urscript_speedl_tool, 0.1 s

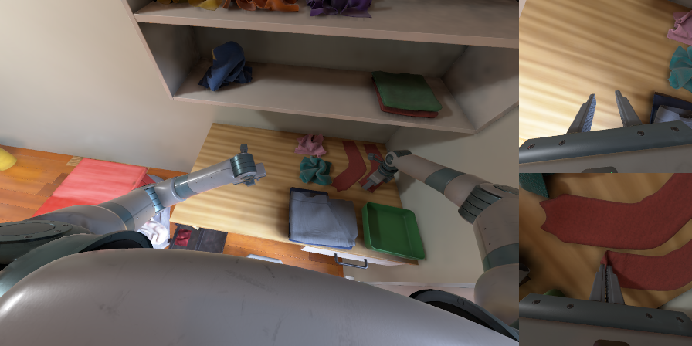R 572 827 426, 2 100 2, 81 -3 59, 3. L -36 691 390, 5 94 34, 96 -14 23, 45. Base. Head 10 58. Camera 1641, 0 85 53, 100 0 0

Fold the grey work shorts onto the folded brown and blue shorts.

speedl(in_tool([0.000, 0.000, 0.000, 0.00, 0.00, 0.00]), a=5) # right
rq_move(253) # right
speedl(in_tool([0.000, 0.000, 0.000, 0.00, 0.00, 0.00]), a=5) # left
rq_move(166) # left
set_base([0.000, 0.000, 0.00])
set_head([0.00, 0.00])
